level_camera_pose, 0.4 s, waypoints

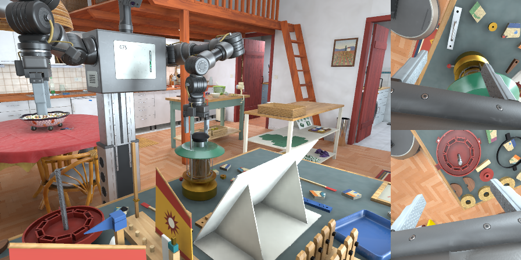R -385 90 617, 0 100 0, 44 0 -90, 110. L 2 270 1056, 0 100 0, 84 0 -55, 92. Base. Camera 490, 0 24 97, 100 0 0
R404523404500600500544500410110 L501568514500600500584500445092 B500500500

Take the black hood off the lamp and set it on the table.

L503542494500600500584500445092
